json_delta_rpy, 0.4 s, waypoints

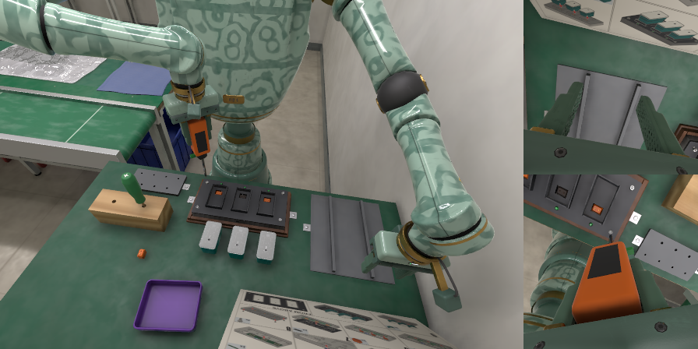R 274 -79 225, 1 0 -100, 52 -85 1, 42. L 563 348 141, -1 0 -100, -13 -99 1, 60. Base. Camera 736 70 636, -64 3 -76, -2 100 5

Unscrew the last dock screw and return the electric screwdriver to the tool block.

{"right": {"position": {"x": 0.6, "y": 0.2, "z": -10.9}, "rotation": {"roll": -0.1, "pitch": 0.2, "yaw": -0.5}, "grip": 0.29}, "left": {"position": {"x": -0.8, "y": -0.2, "z": 0.1}, "rotation": {"roll": -0.2, "pitch": -0.1, "yaw": 0.0}}, "base": {"forward": 0.3, "left": 0.0, "turn_left": 0.0}}
